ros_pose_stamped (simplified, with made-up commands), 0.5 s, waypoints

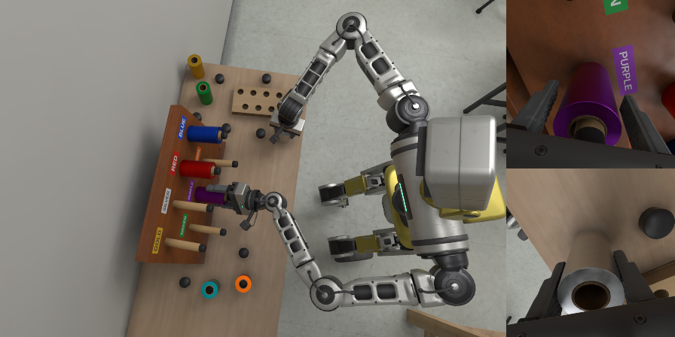R 348 -316 61, 0 0 -100, 88 -47 0, 51. L 620 -103 146, 91 -27 -31, 14 -51 85, 70. Base. Camera 512 81 1228, -3 -23 -97, -99 13 0
right_pose: {position: {x: 0.3484, y: -0.3160, z: 0.0608}, orientation: {x: 0.858, y: 0.513, z: 0.000, w: 0.000}}
right_gripper: {position: 0.0506}
left_pose: {position: {x: 0.6203, y: -0.1027, z: 0.1460}, orientation: {x: 0.743, y: 0.320, z: 0.451, w: 0.376}}
left_gripper: {position: 0.0697}
base: {forward: 0.0000, left: 0.0000, turn_left: 0.000}

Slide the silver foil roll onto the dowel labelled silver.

right_pose: {position: {x: 0.3485, y: -0.3161, z: 0.0628}, orientation: {x: 0.858, y: 0.513, z: -0.001, w: 0.000}}
right_gripper: {position: 0.0469}
left_pose: {position: {x: 0.6062, y: -0.0980, z: 0.1505}, orientation: {x: 0.747, y: 0.320, z: 0.448, w: 0.372}}
left_gripper: {position: 0.0696}
base: {forward: 0.0000, left: 0.0000, turn_left: 0.001}
